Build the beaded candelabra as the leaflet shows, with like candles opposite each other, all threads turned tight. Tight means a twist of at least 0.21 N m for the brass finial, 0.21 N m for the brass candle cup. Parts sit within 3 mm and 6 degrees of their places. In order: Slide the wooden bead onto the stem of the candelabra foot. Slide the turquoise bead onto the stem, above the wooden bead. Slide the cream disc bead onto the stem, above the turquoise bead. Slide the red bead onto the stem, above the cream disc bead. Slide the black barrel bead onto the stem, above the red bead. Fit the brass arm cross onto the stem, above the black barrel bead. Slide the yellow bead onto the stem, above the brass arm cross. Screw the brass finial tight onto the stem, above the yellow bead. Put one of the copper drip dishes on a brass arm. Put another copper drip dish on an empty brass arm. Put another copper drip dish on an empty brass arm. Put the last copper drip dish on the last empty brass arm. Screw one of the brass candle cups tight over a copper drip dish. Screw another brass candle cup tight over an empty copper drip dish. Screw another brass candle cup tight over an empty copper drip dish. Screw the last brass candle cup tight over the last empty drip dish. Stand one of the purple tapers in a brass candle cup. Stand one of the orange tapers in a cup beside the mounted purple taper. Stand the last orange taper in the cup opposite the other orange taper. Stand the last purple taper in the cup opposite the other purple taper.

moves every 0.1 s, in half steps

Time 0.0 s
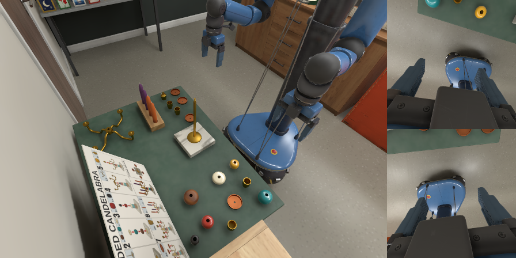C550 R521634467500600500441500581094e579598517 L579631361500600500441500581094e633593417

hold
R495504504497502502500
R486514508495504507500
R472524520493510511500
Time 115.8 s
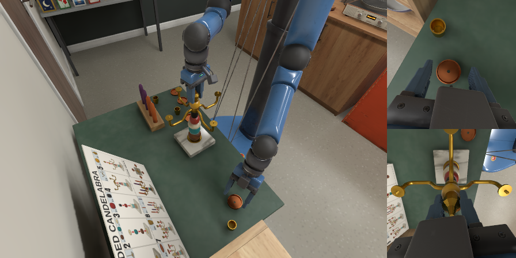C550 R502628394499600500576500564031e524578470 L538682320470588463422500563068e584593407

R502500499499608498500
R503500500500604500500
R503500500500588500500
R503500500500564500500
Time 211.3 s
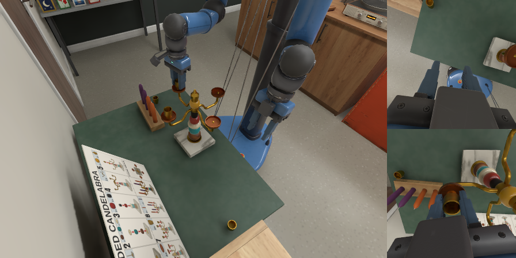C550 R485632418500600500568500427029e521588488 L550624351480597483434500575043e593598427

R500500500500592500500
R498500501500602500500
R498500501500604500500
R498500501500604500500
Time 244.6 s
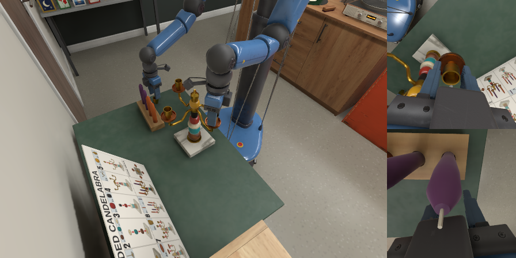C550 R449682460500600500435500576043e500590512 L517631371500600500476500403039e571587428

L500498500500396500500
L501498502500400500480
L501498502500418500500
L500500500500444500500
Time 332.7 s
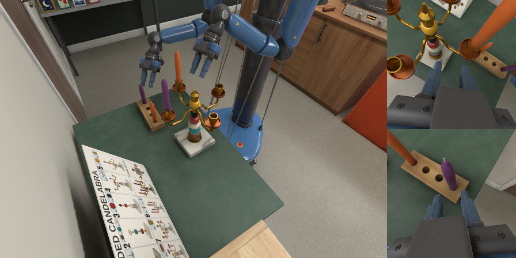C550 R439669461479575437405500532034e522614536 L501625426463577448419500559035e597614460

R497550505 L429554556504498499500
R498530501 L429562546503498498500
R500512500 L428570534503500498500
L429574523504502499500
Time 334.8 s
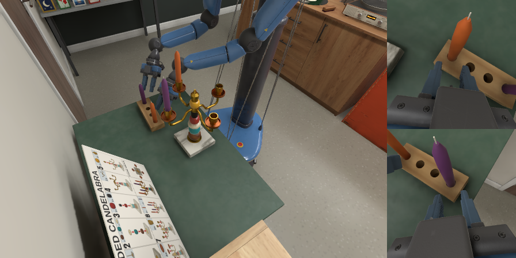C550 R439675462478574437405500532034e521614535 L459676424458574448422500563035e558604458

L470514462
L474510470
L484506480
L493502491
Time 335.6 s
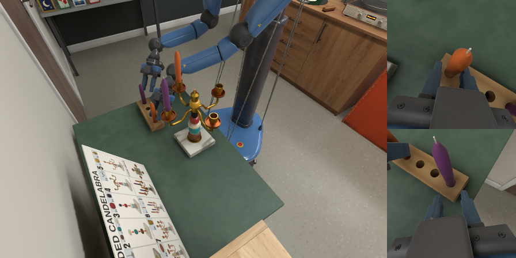C550 R439675462478574437405500532034e521614535 L453679418458574448422500563035e548597455

hold
hold
hold
hold
hold
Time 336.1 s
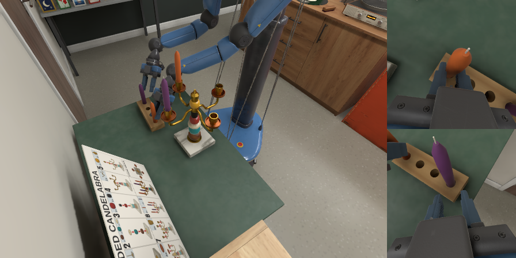C550 R439675462478574437405500532034e521614535 L453679418458574448422500563021e548597455

L500498500500500500492
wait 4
L503486500
L500470500
L500460500
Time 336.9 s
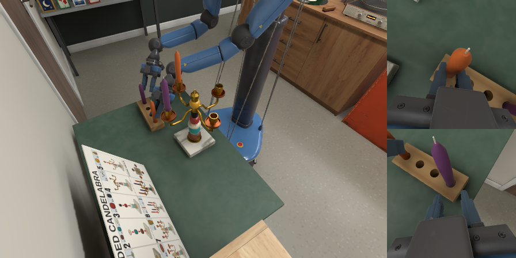C550 R439675462478574437405500532034e521614535 L453676418458574448422500563021e551599455

L500450500
L500438500503500498500
L494424499508498494500
L488410497508496494500
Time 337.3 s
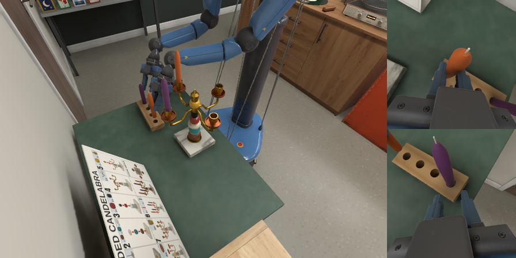C550 R439675462478574437405500532034e521614535 L453663418459577450422500563021e555602455

L481398492503496495500
L483394488502496496500
L488394484502496499500
L494392479
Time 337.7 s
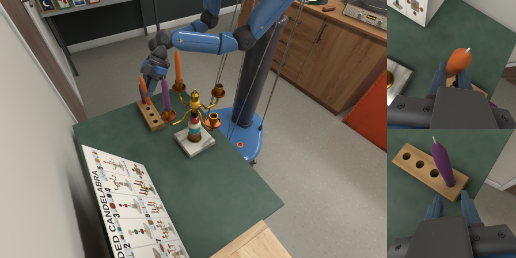C550 R439675462478574437405500532034e521614535 L450640416463579451420500561021e551599454

L500394474498498501500
L511396469497500502500
L523400464496502501500
L536406461496504501500
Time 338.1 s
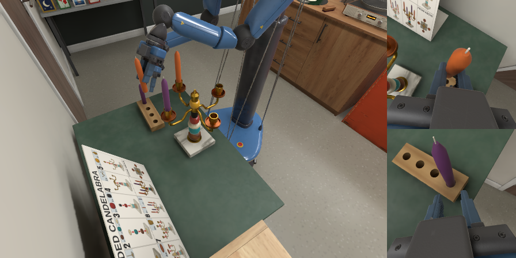C550 R439675462478574437405500532034e521614535 L452617409461577450421500561021e549598451

L546414456497504502500
L558424451497506502500
L569434448497506502500
L576446448497506502500
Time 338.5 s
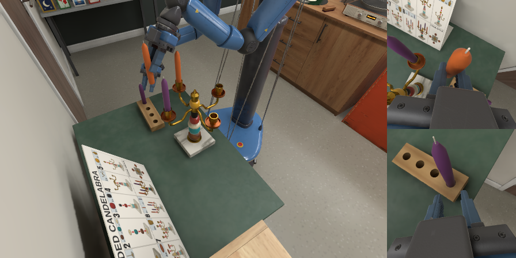C550 R439675462478574436405500532034e521614535 L464600399457575450424499565021e553600446

L583458447497506500500
L589468448497506500500
L591480448498504501500
L594492448
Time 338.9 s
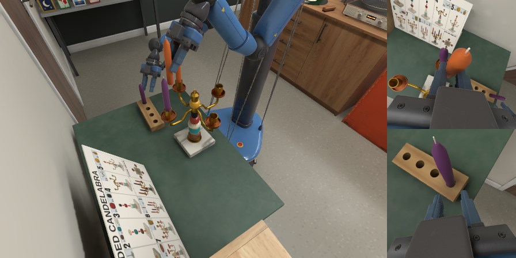C550 R439675462478574436405500532034e521614535 L483592387454574451427500568021e562604442

L596502450500502500500
L597514451500500500500
L595526453500496500500
L587536459499492498500
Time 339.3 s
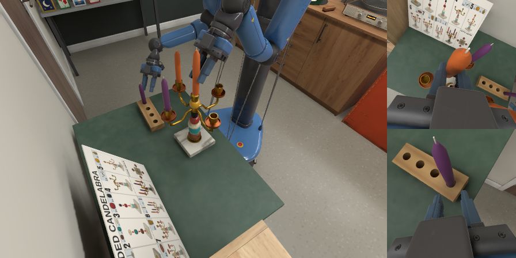C550 R439675462478574436405500532034e521614535 L504595376454574451427499568021e575608440

L577544465499490498500
L554544475500492500500
L533540487500494500500
L513534494
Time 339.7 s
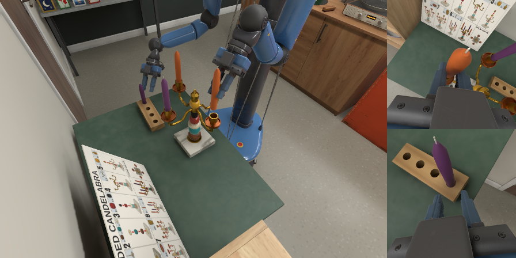C550 R439675462478574437405500532034e521614535 L517605370457574449423500564021e585611445

L504526499
L501516502500498500500
hold
hold
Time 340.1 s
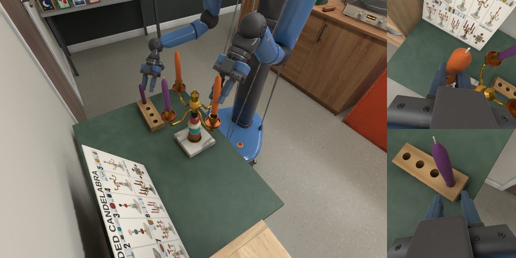C550 R439675462478574437405500532034e521614535 L517609370458574448422500563021e587612447

hold
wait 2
L499504498
L499508498
L500510500
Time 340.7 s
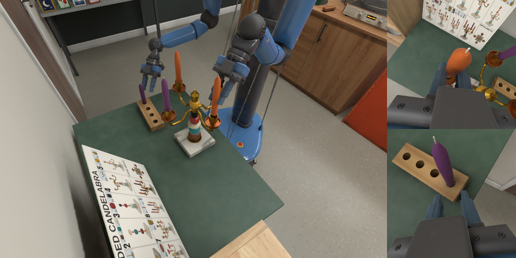C550 R439675462478574437405500532034e521614535 L517610370458574448422500563021e587612447

L500510500
L500510500
L501510502
L501510502
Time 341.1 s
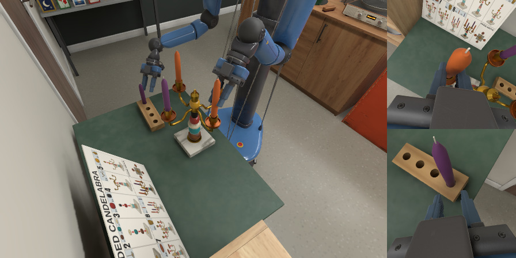C550 R439675462478574437405500532034e521614535 L517612370458574448422500563021e589612448

L500508500
L500508500
L500510500
L500510500
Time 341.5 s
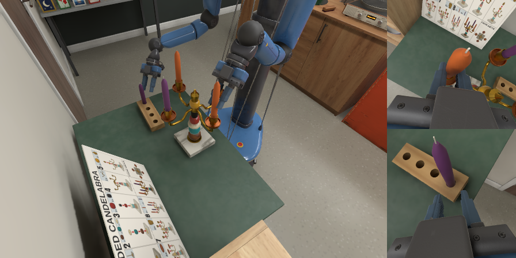C550 R439675462478574437405500532034e521614535 L517615370458574448422500563021e589613449

L500510500
L500510500
L500510500
L500510500
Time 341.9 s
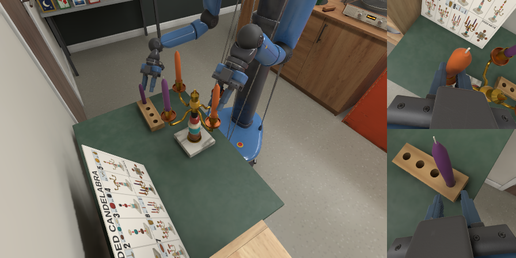C550 R439675462478574437405500532034e521614535 L517617370458574448422500563021e590613450

L500508500
L500506500
hold
hold
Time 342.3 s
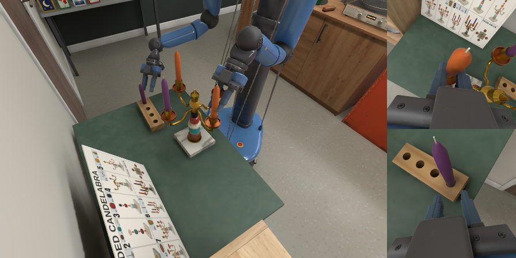C550 R439675462478574437405500532034e521614535 L517618370458574448422500563021e591613450

R496506485 L500500500500500500514
R492510471
R488512459
R485514456
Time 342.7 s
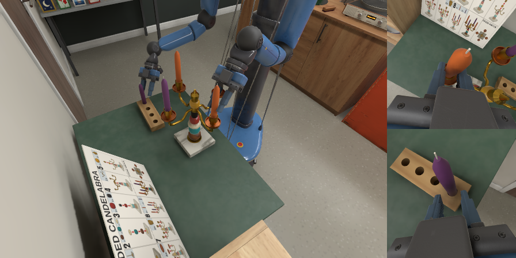C550 R437678455478574436405500532034e517613532 L517618370458574448422500563032e591613451

R489512463
R493506475
R496502488
hold
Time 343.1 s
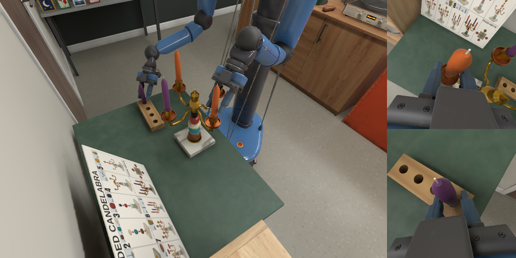C550 R435679450478574437405500532034e512613529 L517618370458574448422500563035e591613450

hold
R500498500500500500481
hold
hold
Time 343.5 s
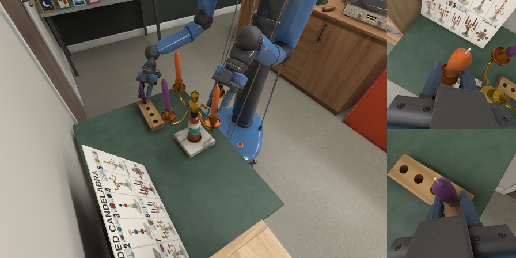C550 R435679450478574437405500532025e512613529 L517618370458574448422500563035e591613450

hold
hold
hold
R500500500500500500492
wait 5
R500484500 L511502511502502499500
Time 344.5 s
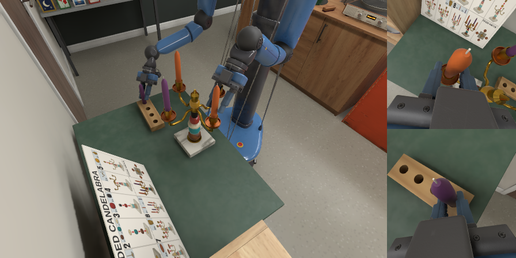C550 R435679450478574437405500532020e512613529 L517618370458574448422500563035e591613450

R500470500 L525506521503506498500
R501460502 L546514522508514494500
R501458502 L564522513510518490500
R502464499 L573530483511512489500
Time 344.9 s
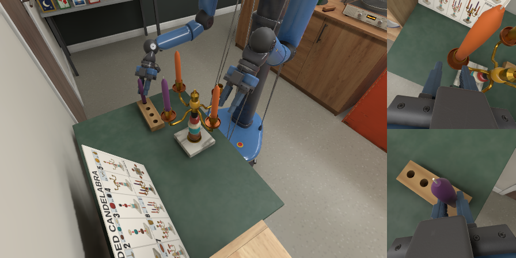C550 R435670450478574437405500532020e514613530 L528622374457579457429500570035e596614454

R506472498 L574530449513506487500
R521474494502498499500 L566522425511498489500
R540470486503494498500 L557512414508492491500
R565460479503492500500 L546496413507490492500
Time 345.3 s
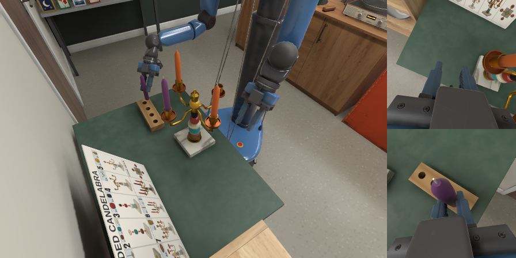C550 R442664448481576437405500530020e517613532 L542626357464586463427500569035e593613445

R584448477503490500500 L538482419506492495500
R593440475502488499500 L527480438503494498500
R591438474500486497500 L518486458500494497500
R589438473499486498500 L508498478499496498500
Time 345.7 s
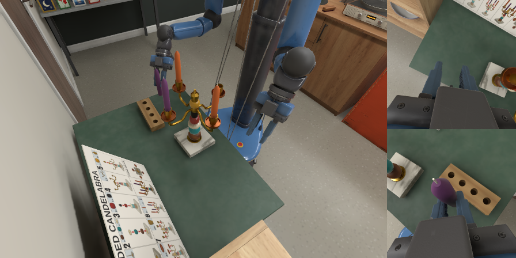C550 R462651442486576437402500522020e524614536 L547623344468587463425500566035e590609433

R589438473500486500500 L502508493
R587438472502486499500 L500508500498500501500
R588434469500486497500
R586434467499486498500
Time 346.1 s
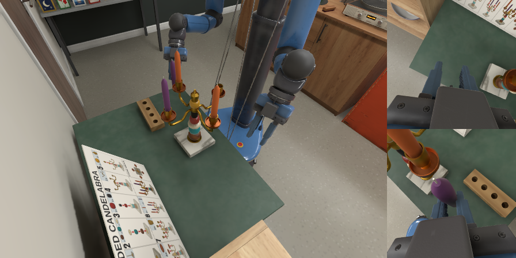C550 R481637436492577436401500512020e526614538 L547624344467587462424500566035e591609433

R584434464500486500500
R584434461499488498500
R582434458497490500500 L500500500
R579436455497490500500
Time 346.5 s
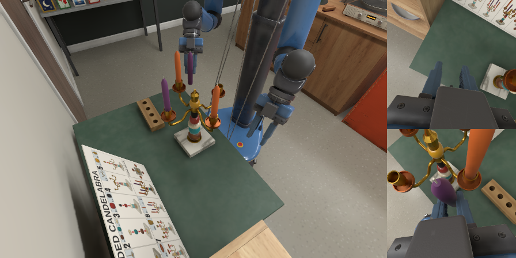C550 R499623427497576435400499504020e524614534 L547624344467587462424500566035e591609433

R581438451497492500500
R581440448497496500500
R579444448496498498500
R573452450496498498500
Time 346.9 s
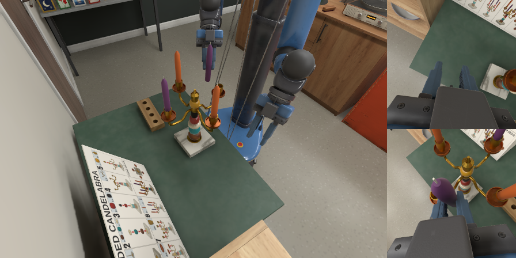C550 R516610416499575434400500501020e523613522 L547624344467587462424500565035e591609433

R564462455497498500500
R548476467498496501500
R531492481500494500500
R514508492
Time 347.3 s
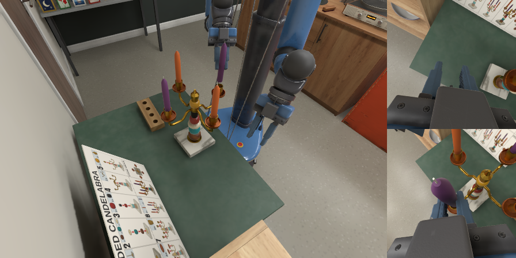C550 R525606409501574433400500498020e525611513 L547624344467587462424500566035e591609433

R502516499
R498514501
hold
hold
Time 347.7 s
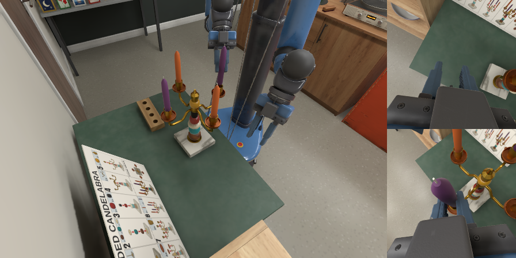C550 R525609409501574433400500498020e525611514 L547624344467587462424500566035e591609433

hold
R500502503
R501506504
R501508504
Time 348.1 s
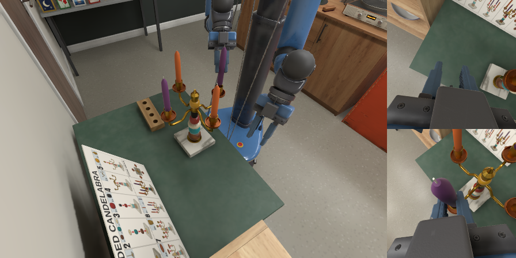C550 R525610410501574433400500498020e525611515 L547624344467587462424500566035e591609433

R500508503
R500508500
R500510500
R500510500
